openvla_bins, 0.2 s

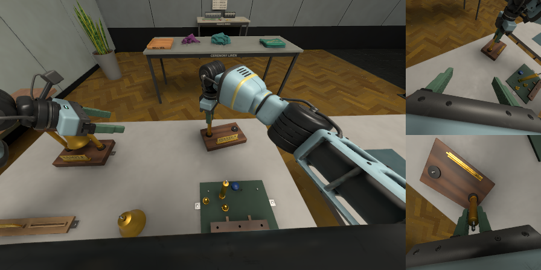R 31 -72 618, 0 67 74, -43 67 -61, 19. L -280 -42 418, 53 3 85, 73 50 -47, 90. Base. Camera 1367, 0 -67 -74

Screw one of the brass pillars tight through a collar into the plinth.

128 128 128 128 98 95 78 128 128 128 128 128 128 208 128 128 128
